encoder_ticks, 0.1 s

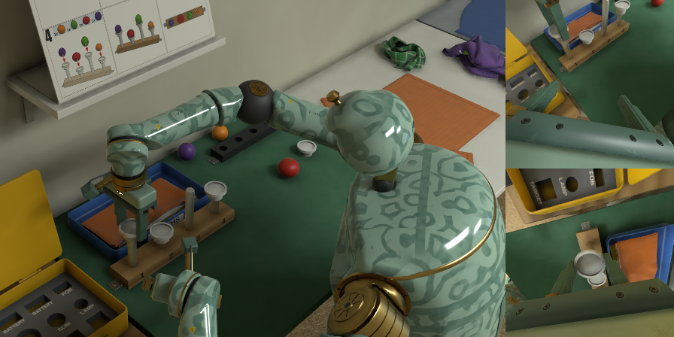R joints 120 3 -104 59 -103 105 -41, 614 -13 134, -1 0 -100, 88 -47 -1, 50. L joints 59 55 -38 136 98 -80 6, 469 122 132, 34 -65 -68, -94 -22 -26, 110. Torso joints 188. Base. Camera 172 1055 1172, 15 -78 -60, -97 -24 7
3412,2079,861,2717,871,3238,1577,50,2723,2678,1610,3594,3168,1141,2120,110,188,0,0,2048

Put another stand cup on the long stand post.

3405,2082,861,2725,868,3229,1586,40,2723,2678,1610,3594,3168,1141,2120,110,188,0,0,2048
